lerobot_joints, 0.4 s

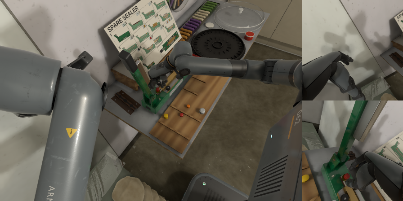R joints 11 44 -21 110 41 -63 8, 571 -244 973, 0 0 -100, 91 42 0, 14, tips 17 25 124, 25 69 126, 6 43 75, -13 40 67. L joints 65 63 -35 118 64 -97 58, 583 167 1312, 0 0 -100, -100 0 0, 96, tips 17 13 122, 29 -106 123, 6 -107 125, -18 -107 121. Torso joints 783. Base. Camera 265 214 1660, 34 -44 -83, -85 -53 -7
{"right_j1.pos": 11.2, "right_j2.pos": 44.2, "right_j3.pos": -20.7, "right_j4.pos": 109.9, "right_j5.pos": 41.1, "right_j6.pos": -63.0, "right_j7.pos": 8.2, "right_grip.pos": 15, "right_thumb_x.pos": 16.7, "right_thumb_y.pos": 25.2, "right_thumb_z.pos": 124.1, "right_index_x.pos": 25.5, "right_index_y.pos": 68.7, "right_index_z.pos": 125.6, "right_middle_x.pos": 5.6, "right_middle_y.pos": 43.5, "right_middle_z.pos": 75.0, "right_ring_x.pos": -13.1, "right_ring_y.pos": 40.3, "right_ring_z.pos": 66.6, "left_j1.pos": 65.0, "left_j2.pos": 63.1, "left_j3.pos": -35.0, "left_j4.pos": 117.7, "left_j5.pos": 64.4, "left_j6.pos": -96.8, "left_j7.pos": 58.5, "left_grip.pos": 100, "left_thumb_x.pos": 16.9, "left_thumb_y.pos": 12.7, "left_thumb_z.pos": 122.0, "left_index_x.pos": 29.1, "left_index_y.pos": -106.0, "left_index_z.pos": 123.5, "left_middle_x.pos": 5.6, "left_middle_y.pos": -106.9, "left_middle_z.pos": 124.6, "left_ring_x.pos": -18.0, "left_ring_y.pos": -107.0, "left_ring_z.pos": 121.0, "t1.pos": 783.5, "forward.pos": 0.0, "left.pos": 0.0, "turn_left.pos": 0.0}

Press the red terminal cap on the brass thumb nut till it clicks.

{"right_j1.pos": 10.9, "right_j2.pos": 43.1, "right_j3.pos": -22.0, "right_j4.pos": 107.8, "right_j5.pos": 39.9, "right_j6.pos": -60.8, "right_j7.pos": 7.6, "right_grip.pos": 5, "right_thumb_x.pos": 16.7, "right_thumb_y.pos": 32.2, "right_thumb_z.pos": 124.1, "right_index_x.pos": 24.3, "right_index_y.pos": 61.2, "right_index_z.pos": 125.2, "right_middle_x.pos": 5.6, "right_middle_y.pos": 43.5, "right_middle_z.pos": 75.1, "right_ring_x.pos": -13.4, "right_ring_y.pos": 40.8, "right_ring_z.pos": 66.2, "left_j1.pos": 64.9, "left_j2.pos": 63.2, "left_j3.pos": -34.9, "left_j4.pos": 117.7, "left_j5.pos": 64.4, "left_j6.pos": -96.7, "left_j7.pos": 58.4, "left_grip.pos": 100, "left_thumb_x.pos": 16.9, "left_thumb_y.pos": 12.7, "left_thumb_z.pos": 122.0, "left_index_x.pos": 29.1, "left_index_y.pos": -106.0, "left_index_z.pos": 123.5, "left_middle_x.pos": 5.6, "left_middle_y.pos": -106.9, "left_middle_z.pos": 124.6, "left_ring_x.pos": -18.0, "left_ring_y.pos": -107.0, "left_ring_z.pos": 121.0, "t1.pos": 783.6, "forward.pos": 0.0, "left.pos": -0.1, "turn_left.pos": 0.0}
